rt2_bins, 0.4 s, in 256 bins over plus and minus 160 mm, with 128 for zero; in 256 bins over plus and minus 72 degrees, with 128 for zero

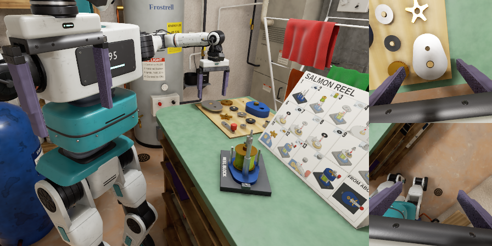R 297 -226 290, 0 0 -100, 0 -100 0, 128. L 215 541 78, 0 -1 -100, -62 -78 1, 118. Base. Camera 670 -462 476, -46 76 -45, 85 52 1

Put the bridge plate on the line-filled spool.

0 128 128 128 128 128 128 0 127 130 118 128 127 129 20 128 128 128
